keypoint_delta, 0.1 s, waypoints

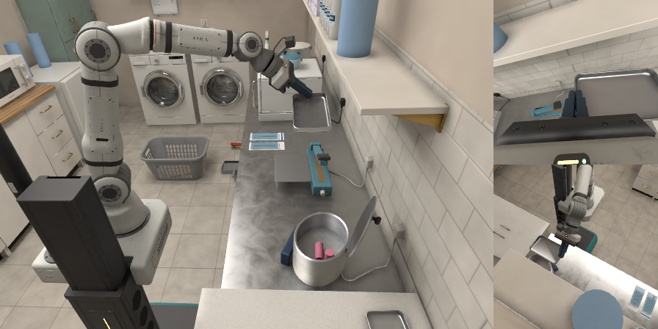R 160 384 901, 77 64 2, -9 14 -99, 2. Camera 918, -3 58 82, 100 6 0

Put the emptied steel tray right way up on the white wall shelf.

R520420514495509484496505492
